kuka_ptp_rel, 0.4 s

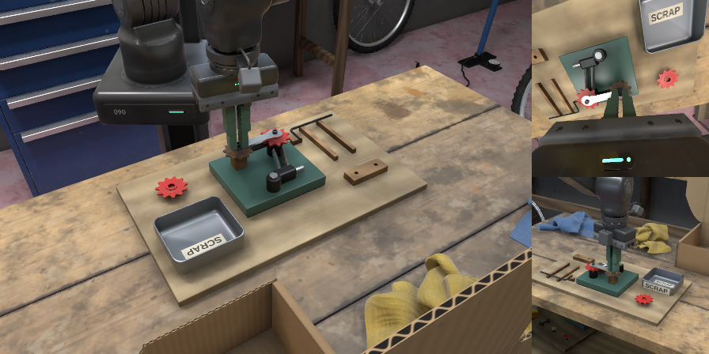R joints -34 34 85 0 61 12, 502 222 84, 0 0 -100, 37 -93 0, 7. Torso joints 426. Camera 1066 269 491, -76 -1 -65, -1 100 0

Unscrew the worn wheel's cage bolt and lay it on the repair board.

PTP_REL {A1 -0.07, A2 -0.08, A3 0.08, A4 0.14, A5 -0.07, A6 -50.95}
GRIP(0.0)
